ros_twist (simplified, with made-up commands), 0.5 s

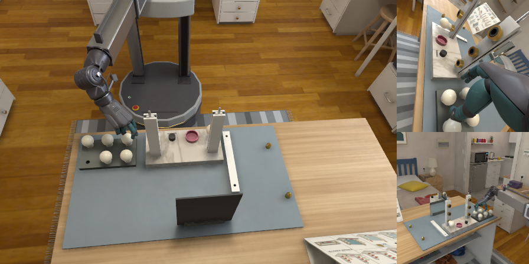R 827 -59 124, 2 -6 -100, 59 80 -3, 71, tips 15 4 122, 24 91 123, 6 90 123, -8 31 78, -18 33 71. Base. Camera 1414 148 973, -56 6 -83, 4 100 5

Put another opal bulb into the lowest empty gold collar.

twist: {linear: {x: 0.003, y: -0.004, z: -0.031}, angular: {x: -0.03, y: 0.03, z: -0.01}}
gripper: {position: 0.071}
thumb: {thumb_x: 0.000, thumb_y: 0.000, thumb_z: 0.000}
index: {index_x: 0.000, index_y: 0.000, index_z: 0.000}
middle: {middle_x: 0.000, middle_y: 0.000, middle_z: 0.000}
ring: {ring_x: 0.000, ring_y: 0.000, ring_z: 0.000}
little: {little_x: 0.000, little_y: 0.000, little_z: 0.000}
cmd_vel: {linear: {x: 0.000, y: 0.000}, angular: {z: 0.000}}
